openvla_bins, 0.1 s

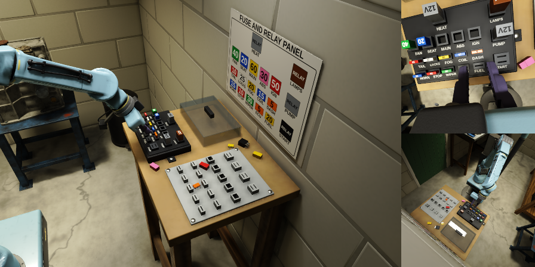R -178 -27 950, 47 54 70, 43 56 -71, 27. Base. Camera 1509, 0 -78 -63

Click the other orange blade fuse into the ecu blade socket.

141 137 116 123 121 134 94 128 128 128
